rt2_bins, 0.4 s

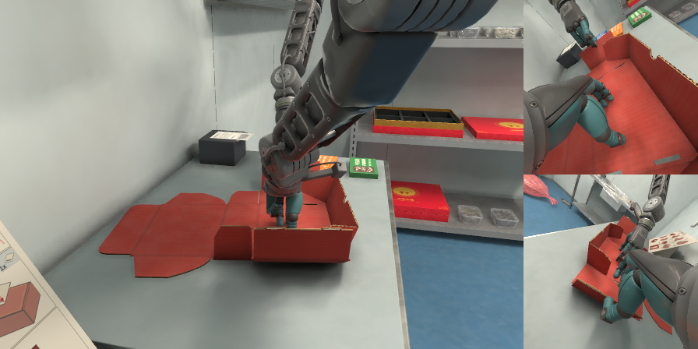R 47 -201 921, 0 11 -99, 0 99 11, 27, tips 16 19 106, 16 77 107, 6 44 74, -10 40 66. L 72 30 874, 0 0 -100, -10 100 0, 69, tips 16 -2 124, 24 -89 125, 6 -82 124, -10 -40 65. Base. Camera 106 733 1254, 2 -94 -35, -100 -2 0

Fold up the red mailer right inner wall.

0 128 93 103 128 128 128 185 128 128 128 128 128 128 128 128 128 128 128 128 128 128 128 128 128 128 113 128 128 128 128 128 128 128 128 128 128 128 128 128 128 128
